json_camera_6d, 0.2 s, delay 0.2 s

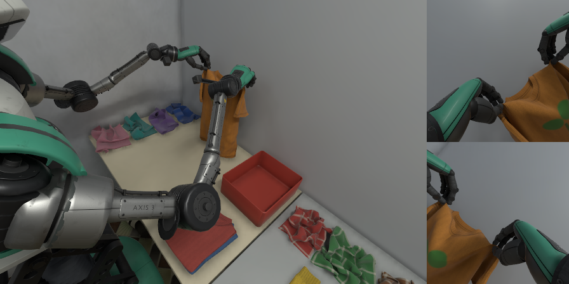R 103 -216 777, 27 18 95, 37 -92 7, 0, tips 16 43 122, 21 59 126, 4 57 125, -12 52 122, -28 54 109. L -33 -323 887, 60 44 67, -73 65 22, 0, tips 16 -45 122, 21 -58 125, 4 -55 124, -12 -52 121, -28 -54 110. Base. Camera 707, 8 -77 -63
{"right": {"position": [0.103, -0.216, 0.777], "rotation": [-0.888, -0.335, 0.314, 0.374, -0.925, 0.070], "gripper": 0.000, "thumb": [0.016, 0.043, 0.122], "index": [0.021, 0.059, 0.126], "middle": [0.004, 0.057, 0.125], "ring": [-0.012, 0.052, 0.122], "little": [-0.028, 0.054, 0.109]}, "left": {"position": [-0.033, -0.323, 0.887], "rotation": [0.337, 0.617, -0.712, -0.728, 0.650, 0.219], "gripper": 0.000, "thumb": [0.016, -0.045, 0.122], "index": [0.021, -0.058, 0.125], "middle": [0.004, -0.055, 0.124], "ring": [-0.012, -0.052, 0.121], "little": [-0.028, -0.054, 0.110]}, "base": [0.000, 0.000, 0.000]}

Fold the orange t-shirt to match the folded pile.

{"right": {"position": [0.073, -0.172, 0.783], "rotation": [-0.888, -0.336, 0.314, 0.379, -0.921, 0.088], "gripper": 0.001, "thumb": [0.017, 0.056, 0.117], "index": [0.020, 0.047, 0.121], "middle": [0.004, 0.053, 0.123], "ring": [-0.012, 0.052, 0.122], "little": [-0.028, 0.053, 0.109]}, "left": {"position": [-0.062, -0.278, 0.892], "rotation": [0.332, 0.617, -0.714, -0.741, 0.638, 0.208], "gripper": 0.000, "thumb": [0.018, -0.056, 0.117], "index": [0.020, -0.047, 0.121], "middle": [0.005, -0.053, 0.123], "ring": [-0.012, -0.052, 0.121], "little": [-0.028, -0.055, 0.109]}, "base": [0.000, 0.000, 0.000]}
